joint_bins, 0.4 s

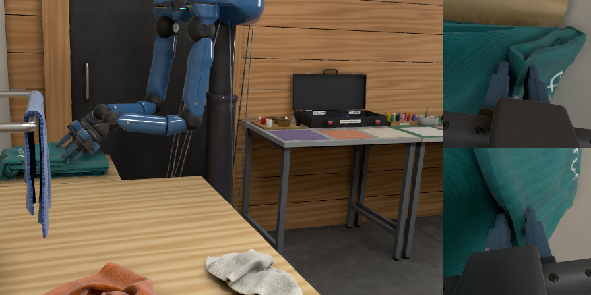R joints -31 8 87 -29 -53 -50, 600 -8 865, 77 0 -64, 64 0 77, 22. L joints -7 -1 97 -8 -46 101, 599 172 865, 77 0 -64, 64 1 77, 22. Torso joints 709. Base. Camera 844 2135 1384, -40 -88 -23, -91 41 4

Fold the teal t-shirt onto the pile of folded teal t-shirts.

128 127 126 128 132 128 19 127 127 125 125 131 129 18 128 128 128 128
